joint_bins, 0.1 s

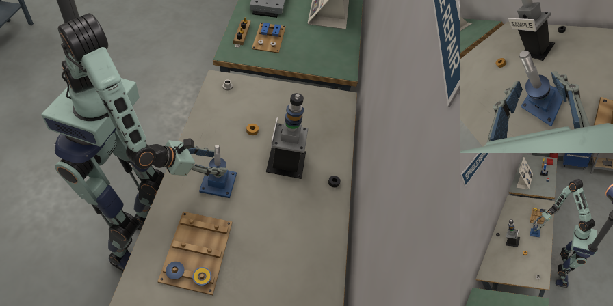R joints 39 35 7 129 86 49 20, 494 -25 985, 55 60 -58, 75 -66 1, 72. Torso joints 424. Base. Camera 856 -799 2061, -24 59 -77, 93 37 0

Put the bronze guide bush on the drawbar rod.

130 127 127 129 126 129 128 133 128 128 128 128
